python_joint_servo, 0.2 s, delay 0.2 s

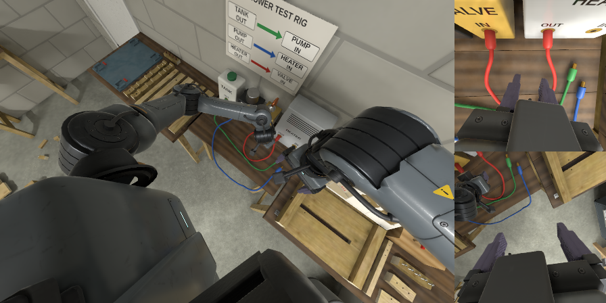R joints 118 9 -103 108 -74 24 -171, 392 11 421, 0 0 -100, 0 -100 0, 94. L joints 42 36 -62 90 -64 -51 125, 524 199 110, 35 5 -94, 14 -99 0, 35. Torso joints 726. Base. Camera 187 44 871, 16 27 -95, 85 -52 0
right.servo_j([2.057, 0.164, -1.794, 1.886, -1.287, 0.413, -2.986])
right.gripper.move(0.094)
left.servo_j([0.735, 0.627, -1.083, 1.564, -1.111, -0.895, 2.187])
left.gripper.move(0.035)
torso.move(0.726)
base.move(0.000, 0.000, 0.000)

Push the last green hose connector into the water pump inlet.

right.servo_j([2.057, 0.165, -1.793, 1.887, -1.286, 0.413, -2.985])
left.servo_j([0.775, 0.399, -1.130, 1.384, -1.069, -0.958, 2.136])
